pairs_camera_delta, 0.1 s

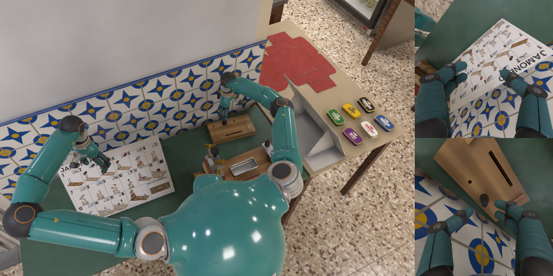R 92 -123 1583, 0 59 81, -34 76 -56, 38, tips 0 -28 146, 12 27 147, -12 27 147. L -413 100 1147, 1 57 82, -95 -26 19, 59, tips 0 39 145, 12 -38 147, -12 -38 147. Base. Camera 1336, -1 -57 -82

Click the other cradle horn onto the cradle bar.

R: position x=+0 y=+5 z=+7 grip=-1 thumb thumb_x=+0 thumb_y=+0 thumb_z=+0 index index_x=+0 index_y=+0 index_z=+0 middle middle_x=+0 middle_y=+0 middle_z=+0 | L: position x=+0 y=+0 z=+0 grip=+1 thumb thumb_x=+0 thumb_y=+1 thumb_z=+0 index index_x=+0 index_y=-1 index_z=+0 middle middle_x=+0 middle_y=+0 middle_z=+0 | base forward=+0 left=+0 turn_left=+0.0
